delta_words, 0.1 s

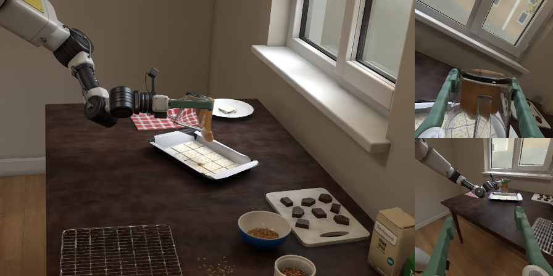R -557 502 1168, 56 17 81, 83 -11 -55, 124. L 30 609 1652, 98 3 20, 20 -31 -93, 105. Camera 794, 3 40 92, 100 -6 0

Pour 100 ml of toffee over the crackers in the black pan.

R left 1 L up 2 tipaway 0 close 9
